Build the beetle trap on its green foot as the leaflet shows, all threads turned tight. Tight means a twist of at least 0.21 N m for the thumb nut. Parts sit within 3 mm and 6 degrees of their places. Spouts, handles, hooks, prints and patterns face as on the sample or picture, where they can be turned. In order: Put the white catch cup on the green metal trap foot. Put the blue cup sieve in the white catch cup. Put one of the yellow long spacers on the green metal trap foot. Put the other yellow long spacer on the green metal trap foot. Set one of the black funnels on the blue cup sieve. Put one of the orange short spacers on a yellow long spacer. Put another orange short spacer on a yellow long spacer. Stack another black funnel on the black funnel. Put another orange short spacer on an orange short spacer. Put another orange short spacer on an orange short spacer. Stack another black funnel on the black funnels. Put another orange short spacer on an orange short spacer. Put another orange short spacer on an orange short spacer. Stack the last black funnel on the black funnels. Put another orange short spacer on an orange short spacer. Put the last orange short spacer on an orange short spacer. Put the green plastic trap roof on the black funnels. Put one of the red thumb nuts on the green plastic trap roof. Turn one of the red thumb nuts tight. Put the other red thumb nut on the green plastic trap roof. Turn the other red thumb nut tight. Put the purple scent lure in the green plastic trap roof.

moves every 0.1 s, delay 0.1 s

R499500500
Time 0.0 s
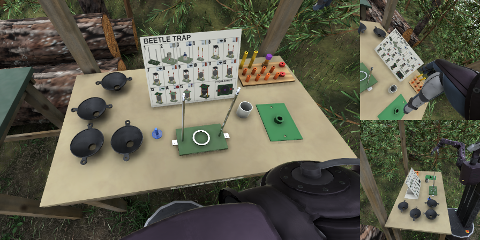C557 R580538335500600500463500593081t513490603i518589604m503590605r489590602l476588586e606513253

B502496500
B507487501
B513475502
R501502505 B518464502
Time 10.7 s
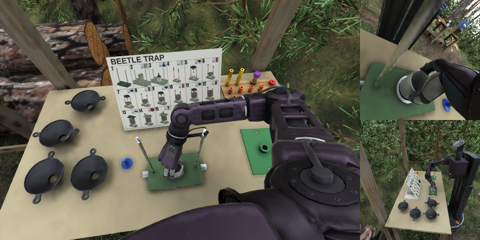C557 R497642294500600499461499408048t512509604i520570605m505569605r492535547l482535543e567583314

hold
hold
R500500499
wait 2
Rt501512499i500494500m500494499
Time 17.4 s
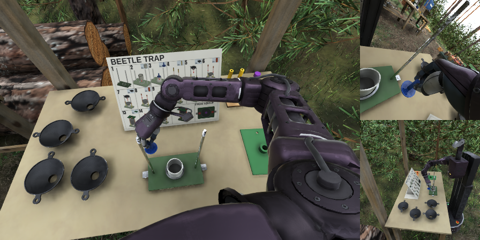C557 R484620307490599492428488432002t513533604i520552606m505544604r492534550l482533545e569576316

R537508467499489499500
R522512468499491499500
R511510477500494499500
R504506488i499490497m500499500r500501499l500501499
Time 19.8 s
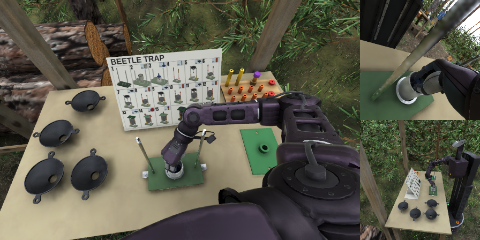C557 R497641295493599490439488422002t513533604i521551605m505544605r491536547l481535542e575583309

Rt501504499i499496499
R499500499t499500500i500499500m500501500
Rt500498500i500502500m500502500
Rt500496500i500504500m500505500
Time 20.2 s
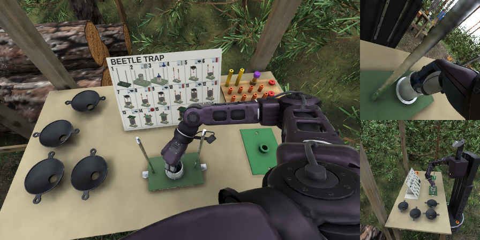C557 R497641295493599491439488422004t512532605i521552606m505545604r491536547l481535542e575583309

hold
hold
Rt500496500i500502500
Rt500496501i500502500m500504502
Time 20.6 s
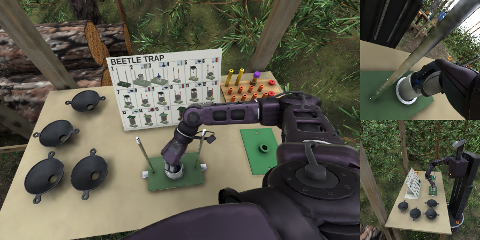C557 R497641295493599491439488422007t512531604i521554605m505546604r491536547l481535542e575583309

Rt501495501m500505502
hold
R499497500t501494501i501502500m500505502
R500490500m500506502
R500484501t500494501
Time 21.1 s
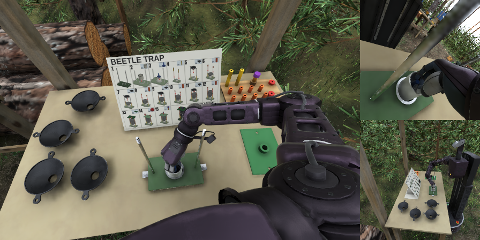C557 R497640295493599491439488422011t513529604i521556605m505549605r491536547l481535542e575582310

R501481501t500498500i499497500m500502500r500499501l500499501
R501485501t500501500i499495500r500500501l501498502
R500492500m500499499r500498503l500499503
Rr501497504l501498504
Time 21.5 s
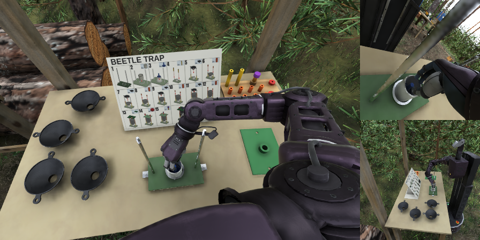C557 R498633295493599491439488422014t513526605i521553605m505552605r491536548l482534544e577580310

Ri499499500r500499505l501499505
Rr500500504l501499504
R500500500t500495499i500506500m500506500
R503498504499503500500t500486500i500515500m500515501r500500502
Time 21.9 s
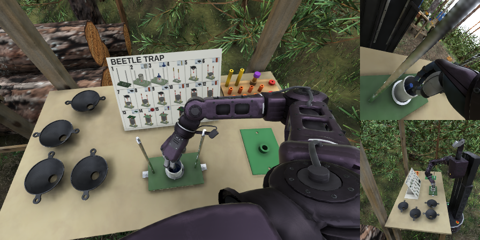C557 R498633295493599491439488422013t513526605i520552605m505552605r492534554l482533549e577580310

R508495510499507500500l500500501
R516490521498514499500m500510500
R523485530496521498500
R531481540495528497500e532472485
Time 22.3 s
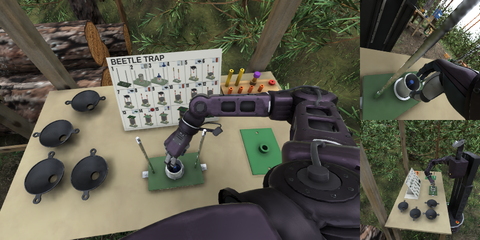C557 R502631301492599489429487431040t513513605i520566605m505566605r492534555l482532550e584575307

R535479545494532496500
R537477548494535496500
R537478547494535497500
R538478548494534497500
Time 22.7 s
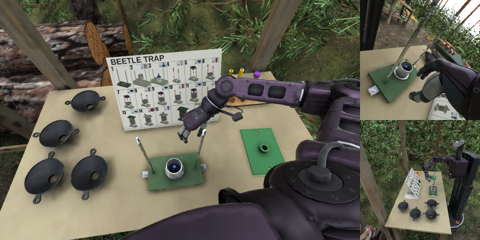C557 R516622319491598485405487470042t513513605i520567605m505567605r492534555l482532550e596564300

R538478548494534497500
R538477549494534497500
R538477548494533497500
R538477548494533499500
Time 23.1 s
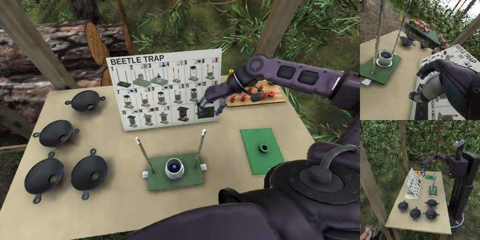C557 R532613339487597481402490518042t513513605i520567605m505567605r492534555l482532550e601557295

R539477548494534502500
R539477547495534504500
R538478547495534504500
R538478547495534504500
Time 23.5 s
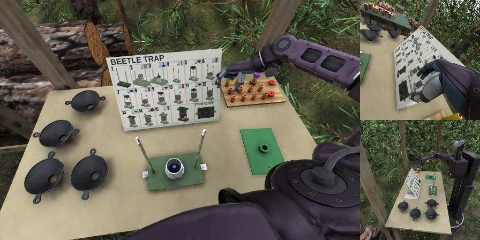C557 R548604358475595482421491561042t513513605i520567605m505567605r492534555l482532550e602554293

R537478547495534504500
R537479546495535504500
R536483545495535504500
R534494541496535504500
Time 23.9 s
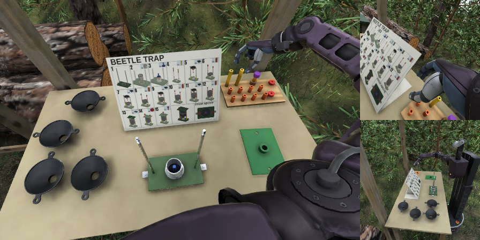C557 R563595377462592490459493591042t513513605i520567605m505567605r492534555l482532550e600554296

R529507536497535505500e493502510
R524524530498535505500e494505508
R519537524499535506500e495508505
R515551518500535506500
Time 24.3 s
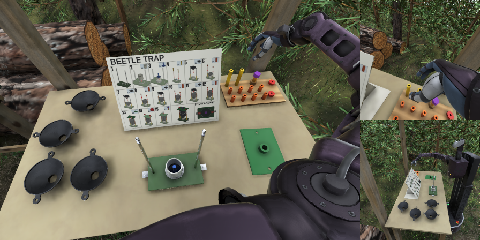C557 R575599391453588506507497600042t513513605i520567605m505567605r492534555l482532550e597556299

R511557515501534506500
R508556512501531505500
R505547509500525504500
R503534506500518503500
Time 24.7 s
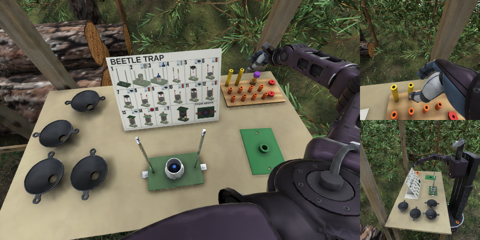C557 R580620398454584528550499587042t513513605i520567605m505567605r492534555l482532550e593563303

R501522503501511502500
R500510501501506501500
hold
hold
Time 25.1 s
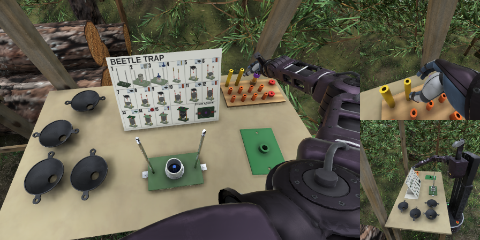C557 R581628400456583535562500579042t513513605i520567605m505567605r492534555l482532550e590566304

hold
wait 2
R498500498
hold
hold
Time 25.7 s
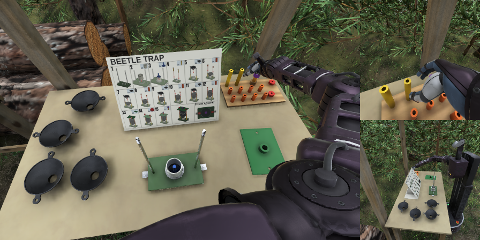C557 R581628400456583535562500579042t513513605i520567605m505567605r492534555l482532550e591566304

hold
R496503500t500507500i500495500m500495500
R493508503
R490515506i500495500m500495500
R488519507500500499500t500506500i500495500m500495500
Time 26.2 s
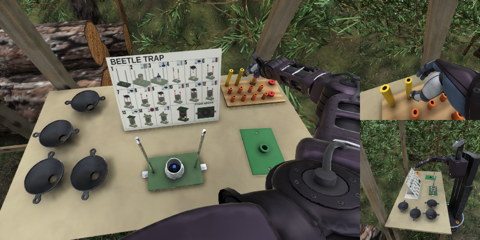C557 R580630401456583535562500579032t513518605i520563605m505563605r492534555l482532550e588568306

R489517506t500505500i500495500m500495500
R491512505t500505500i500495500m500495500
R495506502t499505500i500495500m500495500
Rt499505500i500495500m500495500
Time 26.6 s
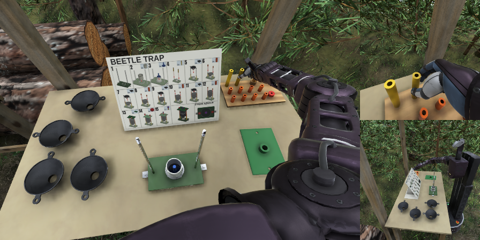C557 R576637404456583534562500579021t513523605i520557605m505557605r492534555l482532550e582573309

Rt500505500i500495500m500495500
Rt500506500i500494500m500495500
Rt500501500i500494500m500499500
Rt500505498i500498499m500499499
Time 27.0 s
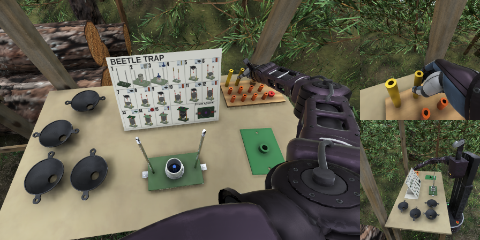C557 R576637404456583535562500579013t512527606i520552606m505553606r492534555l482532550e582573309

Rt501510496i499497498m500497498r500500499l500500499
R499498499t502514495i499497498m500495498r500500497l501500498
R499492499t501510497
R499483498t501508498l501500498
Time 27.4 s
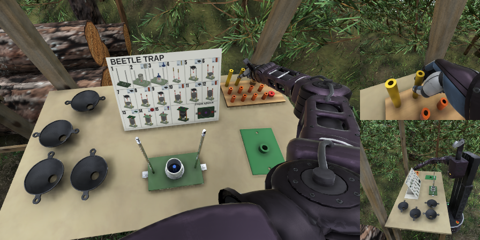C557 R576637404457583534562500579011t513529604i520552605m505553605r492534554l482532549e583572309

R498468496500498500500r500500498l501500498
R495456492500495500500r500500498
R489449480500486500500
R483448469500477500500t501510497i499495499m500494498r500500498l500500498
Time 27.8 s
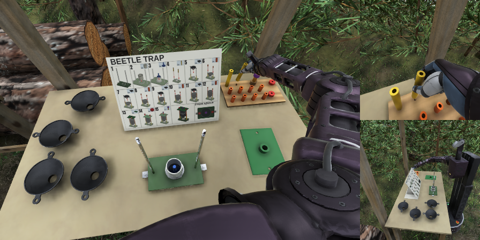C557 R575624402455583533558499581011t513529604i520551605m505553605r492534551l483532547e591564304

R480448462499472499500t501511496r500500498
R478448461499470499500t501512496i499495498m499493497r500500498l500500498
R476448461500469499500r500501498l500501499
R476447461500469500500l500501499
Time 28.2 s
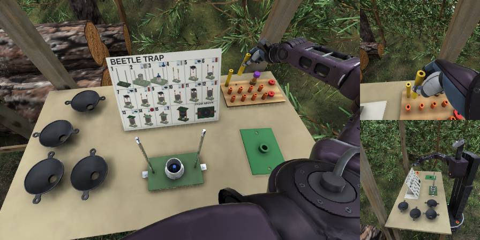C557 R567604388448584514525500597010t513529604i520551605m505553605r492534549l482533545e601553294

R476447461500469500500
R476447462500469500500
R476448462500469499500r500501499l500501499
R476448462500470499500
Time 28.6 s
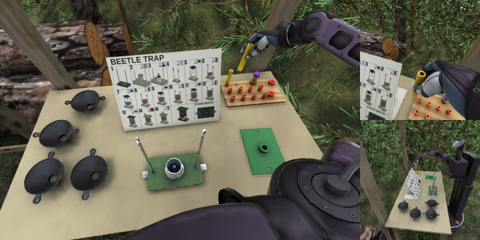C557 R558583372448585492484499599010t513529604i520551605m505553605r492535548l482534544e605548288

R475449461500469499500
R474451459500468500500
R471459455500467500500
R468468451500467500500
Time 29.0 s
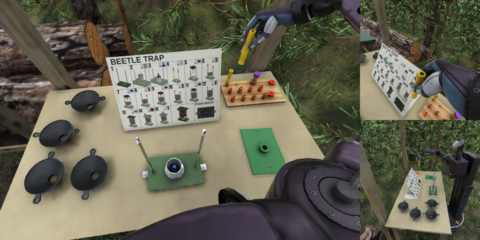C557 R549564356457586472445499583010t513529604i520551605m505553605r492535547l482534543e604547290

R468481448500469499500e496497505
R468492448500471499500
R467501447500471500500
R465505443500469500500
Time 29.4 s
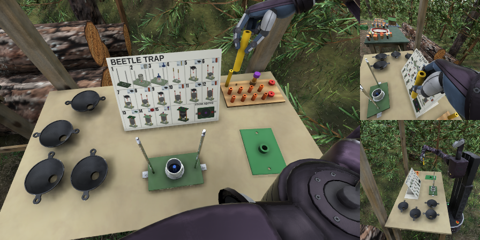C557 R538558335473587458416500554010t513529604i520551605m505553605r492535547l482534543e603547291

R464507442500469500500
R463508441500469500500
R465508443499471500500
R468507448499473500500
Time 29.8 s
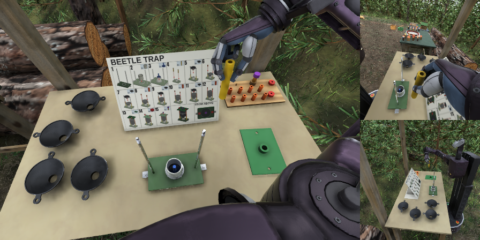C557 R525561312493587452401500515010t513529604i520551605m505553605r492535547l482534543e600548296

R475505459500479501500
R482503472500486501500
R490501484499493501500t500510497r499501499l500501500
R495500493499497500500t499507498i499497500m501495498
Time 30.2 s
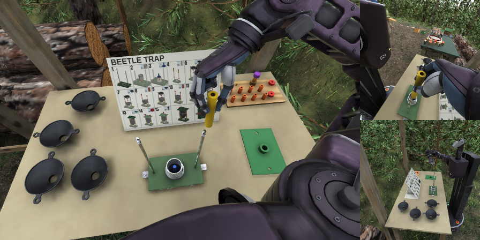C557 R517563297505588452401500490010t513529604i520551605m505553605r492535547l482534543e595549303

hold
Rt500508498
Ri500497499
hold
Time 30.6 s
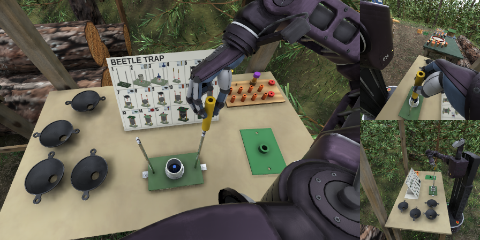C557 R516563296506587452401500488011t512528605i519551606m506553605r491536547l482535543e595550303

hold
R499503500499500501500
R500506500498500503500
R500507500
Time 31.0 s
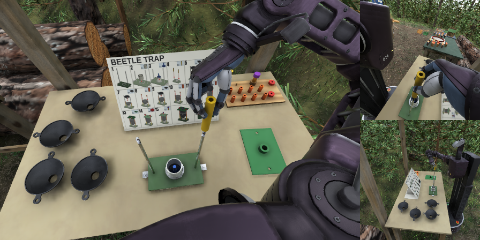C557 R516563297505587451401499488011t512528605i520551605m506553605r491536547l482535543e595550302

R500506500
R499507499
R499507499
R499506499
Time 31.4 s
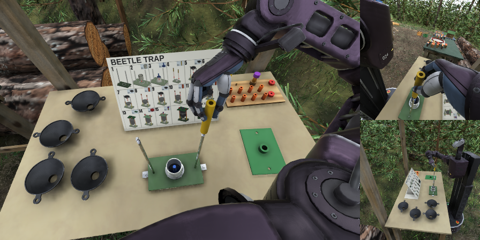C557 R517566297503586450401497488011t512528605i520551605m506553605r491536547l482535543e596551301

Rt501510497i499497499m499494498
Rt501511497i499496499
Rt501512496m499493497
hold
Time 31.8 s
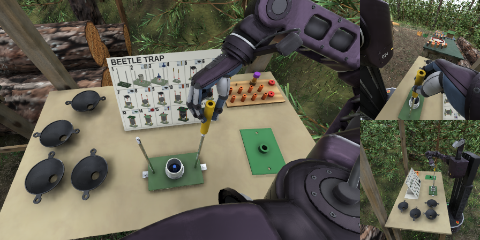C557 R517567297503587450401497488010t513529605i520551605m505553605r491536547l482535543e596551301

R500501500t500511496i499495498
R500501501
R501500501
R500499501
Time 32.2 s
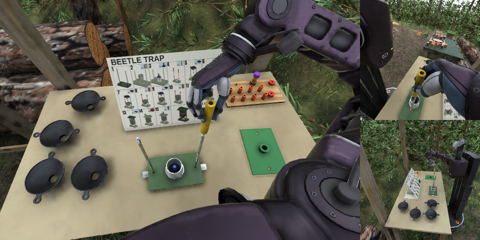C557 R517567297503587450401497488010t513529604i520550605m505553604r491536547l482535543e597551301

hold
R499502499t500511497i500497499m500494498
R499504498t500508498i500498500m500495499
hold
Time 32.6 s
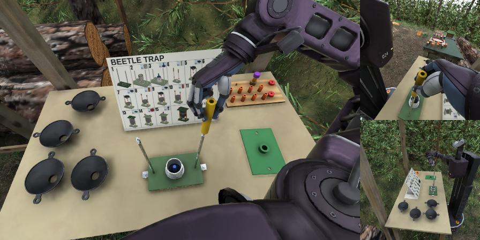C557 R517567297503586450401497488010t513529604i520550605m505553605r491536547l482535543e597551301

hold
R498500500i499497499
hold
hold
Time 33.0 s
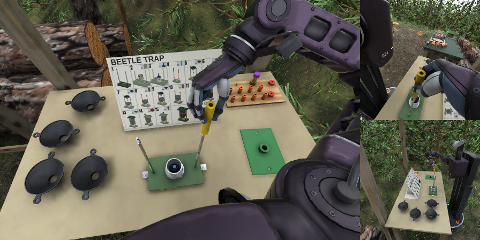C557 R517568297503586450401497488011t513529605i520551605m506553605r491536547l482535543e597551301

R499504499
R499511499
R499515499
R499514499
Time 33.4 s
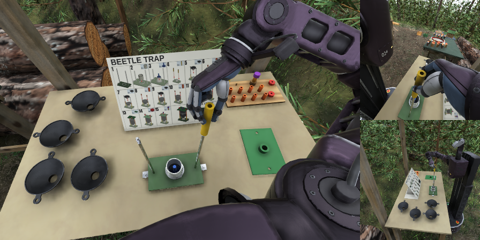C557 R517571297503586450401497488011t513528605i520551605m506553605r491536547l482535543e597552300

R499509499
R499505500
Rt499510497m499494498
Rt499511496i500496498m499494497
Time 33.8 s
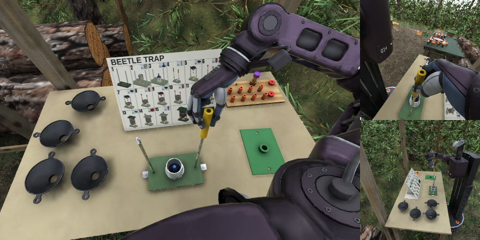C557 R517574297503586450401497488010t514529605i520551605m506553605r491536547l482535543e597552300

Rm499493497
R499500499t498511496m500493497
R499496499
R498493499501500500500
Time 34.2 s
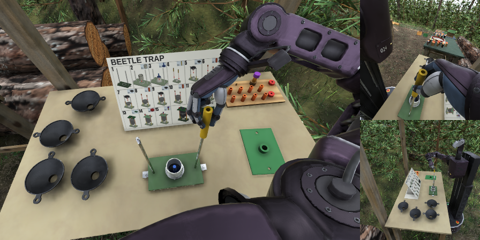C557 R517573297503586450401497488010t513529604i520550604m505553605r491536547l482535543e597552300

R497494499t499509498i499498500m500494498
hold
R498500500
R498502500t500509497
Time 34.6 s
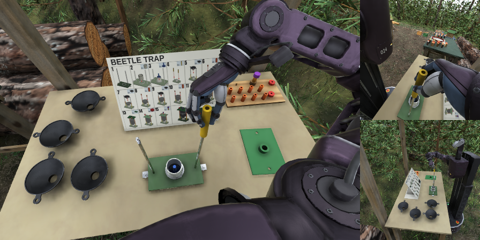C557 R516572297503587451401497488010t512529605i520551605m505553605r491536547l482535543e597552300

R498504500
R499505499
R502504499500500501500t499508497
R503503500t499507498
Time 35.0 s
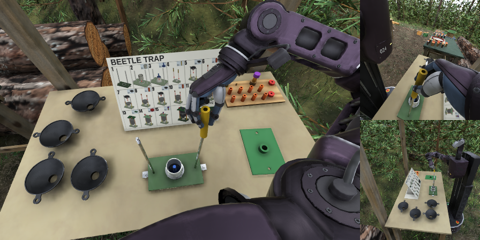C557 R516573297503587451401497488010t513529604i520551605m505553605r491536547l482535543e597552300

R500504500
R498505500t499509497
R497504500t499510497i500497499
hold
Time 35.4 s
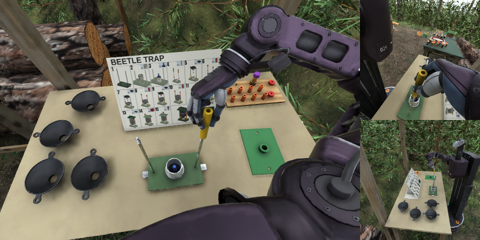C557 R517575297503587450401496488010t512529604i520550605m505553605r491536547l482535543e598553299

Rm500493497
Rt500511497i499497499
hold
hold
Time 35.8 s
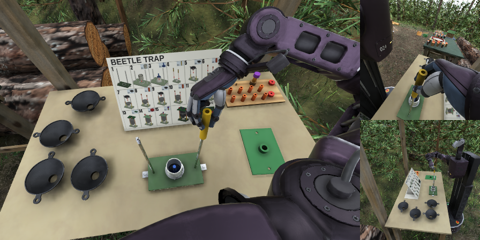C557 R516575297503587450401496488010t513529605i520550605m506553605r491536547l482535543e598553300

R499507499t499509497
R499515499t499507498i500499500m499494498
R499529500
R498540500
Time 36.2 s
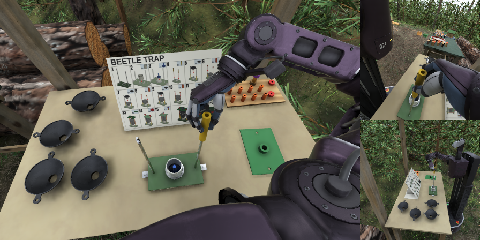C557 R516581297503587450401496488010t513528605i520551605m505552605r491536547l482535543e598554299

R498548500i500498499m500495498
R498551500t498509497
R499552500t499511497i499498499m500495498
R499551500t499512496i499497499m500494498
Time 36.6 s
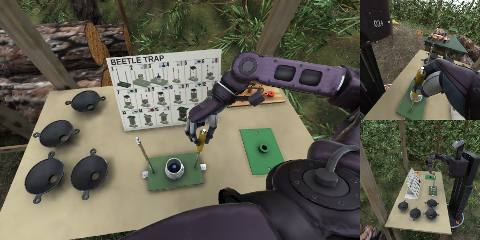C557 R516601297502587450401496488010t513528605i520550605m505552605r491536547l482535543e598559298

R499551500
R498551501t499512496e493515504
R498551501m499494497
R498550500
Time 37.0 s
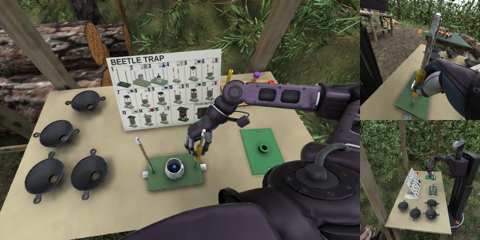C557 R516621297503587450401496488010t513528605i520550605m506552605r491536547l482535543e595566299

R498544500
R499537501
R499526501
R498516500
